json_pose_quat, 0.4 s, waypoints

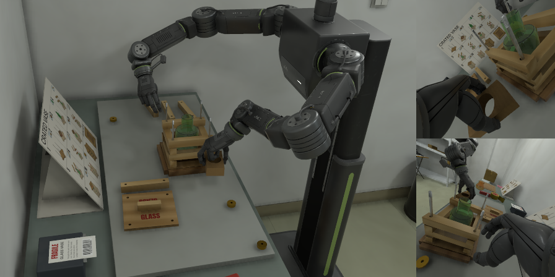R 547 -151 1015, -33 14 -94, 20 98 7, 36, tips 13 15 105, 20 64 105, 5 64 105, -9 34 55, -18 33 50. L 415 125 957, 0 0 -100, -99 17 0, 51, tips 12 -6 105, 20 -70 105, 5 -70 105, -8 -34 49, -18 -33 44. Base. Camera 769 1274 1788, -24 -82 -53, -97 25 5
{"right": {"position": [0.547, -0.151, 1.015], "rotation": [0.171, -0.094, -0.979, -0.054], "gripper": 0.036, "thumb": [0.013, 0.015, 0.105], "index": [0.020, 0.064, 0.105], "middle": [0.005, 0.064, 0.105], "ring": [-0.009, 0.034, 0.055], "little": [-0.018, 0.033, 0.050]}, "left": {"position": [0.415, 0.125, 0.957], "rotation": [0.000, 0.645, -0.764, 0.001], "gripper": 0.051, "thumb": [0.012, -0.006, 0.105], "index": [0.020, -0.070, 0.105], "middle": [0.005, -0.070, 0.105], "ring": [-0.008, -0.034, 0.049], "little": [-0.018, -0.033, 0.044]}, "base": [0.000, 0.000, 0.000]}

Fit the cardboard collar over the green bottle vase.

{"right": {"position": [0.530, -0.229, 1.015], "rotation": [0.115, -0.263, -0.956, -0.050], "index": [0.020, 0.063, 0.105], "ring": [-0.009, 0.035, 0.055]}, "left": {"position": [0.449, 0.073, 1.061], "rotation": [0.001, 0.658, -0.753, 0.001], "gripper": 0.036, "thumb": [0.014, -0.020, 0.104], "index": [0.020, -0.063, 0.105], "middle": [0.005, -0.064, 0.104], "ring": [-0.008, -0.035, 0.047], "little": [-0.018, -0.035, 0.043]}}
